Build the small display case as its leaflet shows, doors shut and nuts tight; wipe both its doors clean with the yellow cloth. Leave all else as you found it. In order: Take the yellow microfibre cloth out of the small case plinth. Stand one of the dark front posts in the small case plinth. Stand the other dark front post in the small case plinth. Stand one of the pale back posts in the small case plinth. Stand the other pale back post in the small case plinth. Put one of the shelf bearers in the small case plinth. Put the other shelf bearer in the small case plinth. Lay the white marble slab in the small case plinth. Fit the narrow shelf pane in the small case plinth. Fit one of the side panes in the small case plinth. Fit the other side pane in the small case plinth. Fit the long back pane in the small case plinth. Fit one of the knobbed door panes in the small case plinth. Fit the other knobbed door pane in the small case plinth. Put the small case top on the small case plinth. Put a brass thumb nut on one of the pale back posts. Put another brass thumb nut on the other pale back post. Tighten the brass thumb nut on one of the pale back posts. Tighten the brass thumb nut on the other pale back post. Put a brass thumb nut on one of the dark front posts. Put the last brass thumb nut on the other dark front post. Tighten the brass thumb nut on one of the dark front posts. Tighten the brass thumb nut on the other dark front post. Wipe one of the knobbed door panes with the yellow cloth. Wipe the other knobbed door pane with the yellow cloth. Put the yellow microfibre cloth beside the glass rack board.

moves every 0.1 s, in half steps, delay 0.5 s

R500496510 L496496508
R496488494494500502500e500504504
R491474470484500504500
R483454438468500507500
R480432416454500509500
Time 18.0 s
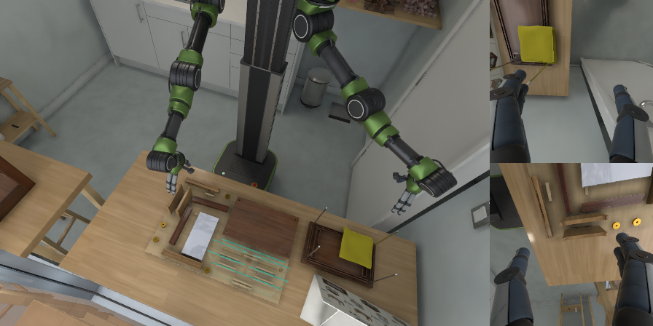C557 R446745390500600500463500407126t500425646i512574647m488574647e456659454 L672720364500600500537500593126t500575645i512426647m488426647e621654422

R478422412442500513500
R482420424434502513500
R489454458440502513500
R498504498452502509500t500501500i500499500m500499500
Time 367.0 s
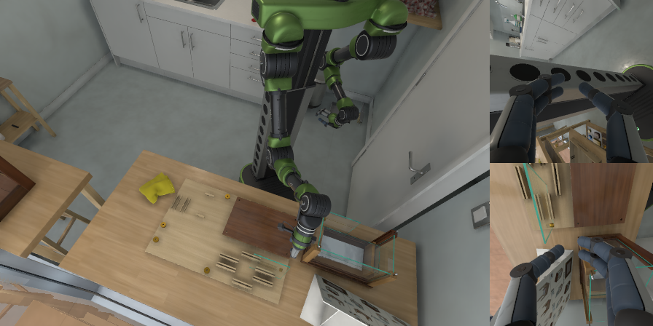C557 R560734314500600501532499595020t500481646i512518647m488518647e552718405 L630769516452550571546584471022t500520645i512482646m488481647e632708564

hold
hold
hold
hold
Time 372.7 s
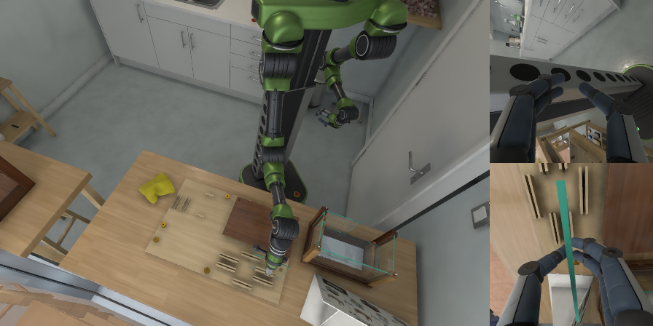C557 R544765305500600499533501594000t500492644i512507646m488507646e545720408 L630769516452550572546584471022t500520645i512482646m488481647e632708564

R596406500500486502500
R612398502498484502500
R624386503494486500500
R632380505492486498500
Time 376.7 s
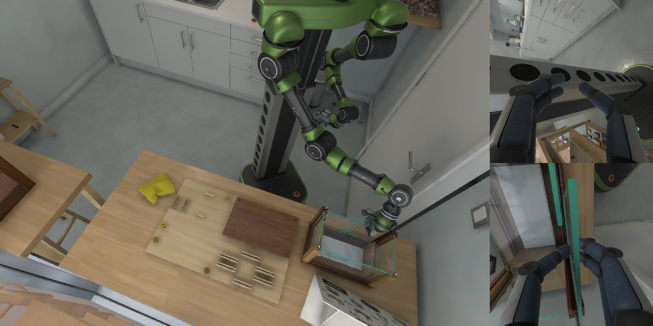C557 R652756343501599512533488593000t500492644i512507646m488507646e594704411 L631769516452550571546584471022t500520645i512482646m488481647e632708564

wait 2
R498498502
R498502500
R498506500500498500500
R496510498
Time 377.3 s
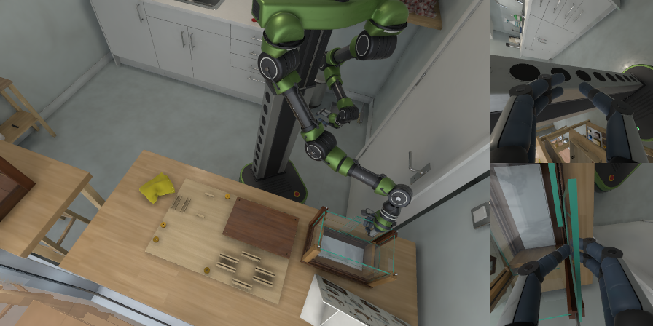C557 R651756343501599512533488593000t500492644i512507646m488507646e594704411 L631769516452550572546584471022t500520645i512482646m488481647e632708564

R496512500
R496512500
R498512502
R498510502
R498508502
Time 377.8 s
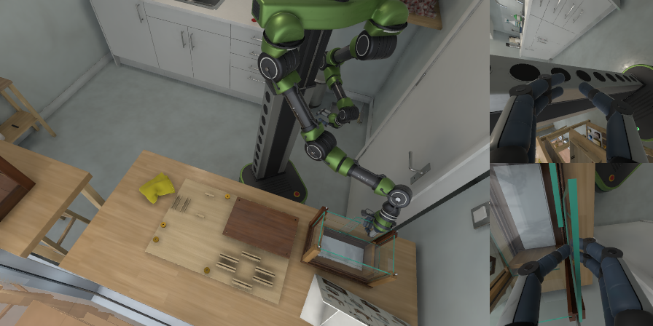C557 R651757343501599512533488594000t500492644i512507646m488507646e594704411 L631769516452550572546584471022t500520645i512482646m488481647e632708564

hold
hold
hold
hold
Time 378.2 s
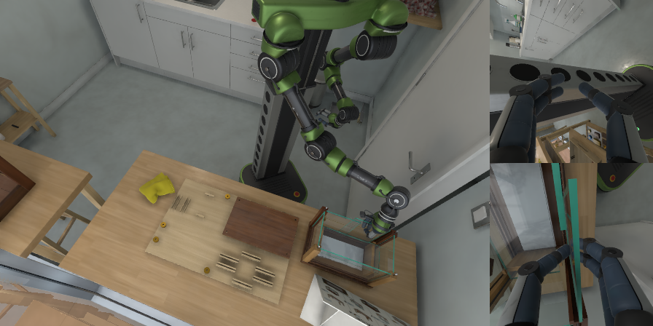C557 R651760342500599512533488594000t500492644i512507646m488507646e594704411 L631769516452550572546584471022t500520645i512482646m488481647e632708564

R498498500496500498500
R500498498492502496500t500522488m500476486
R504500496490502496500
R508498496
R510498496496500498500
R512496496
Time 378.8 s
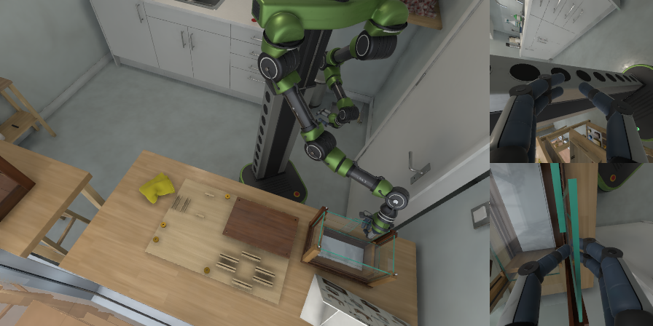C557 R651761342500599512533488594000t500492644i512507646m488507646e594705411 L631769516452550572546584471022t500520645i512482646m488481647e632708564

R510498496
R508498498502500498500
R504498500
hold
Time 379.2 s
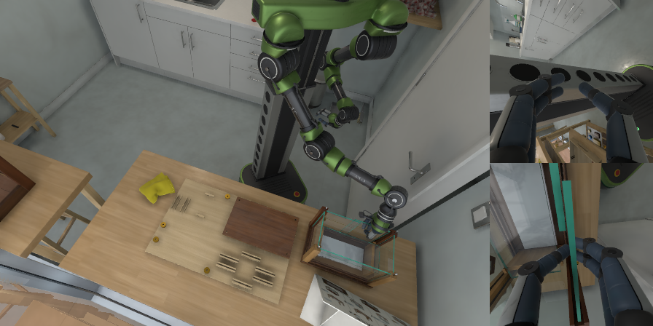C557 R652761342502600508533491594000t500492644i512507646m488507646e593706412 L631769516452550572546584471022t500520645i512482646m488481647e632708564

hold
hold
R500498502t500512495i500490496m500487494
Rt500499500i500499500m500499500
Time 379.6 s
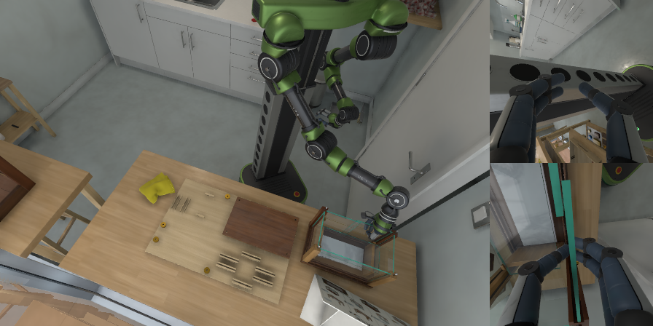C557 R654761341503600508533491594000t500492644i512507646m488507646e595704412 L631769516452550572546584471022t500520645i512482646m488481647e632708564

Rt500499500i500501500m500501500
Rt500498500i500503500m500503500
Rt500497499i500504499m500504499
Rt500492500i500508500m500509500
Rt500492500
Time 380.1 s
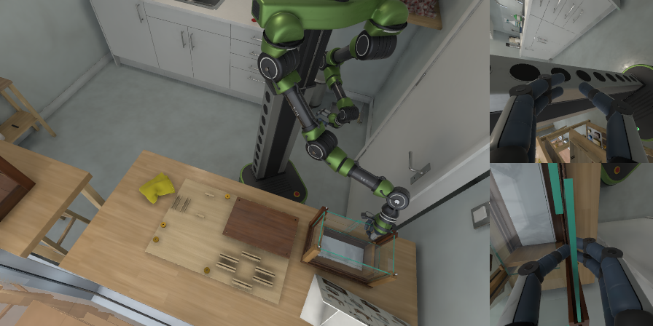C557 R654762341503600509533490594000t500492644i512507646m488507646e595703411 L631769516452550572546584471022t500520645i512482646m488481647e632708564

Rt500495501i500506501
Rm500503500
hold
hold
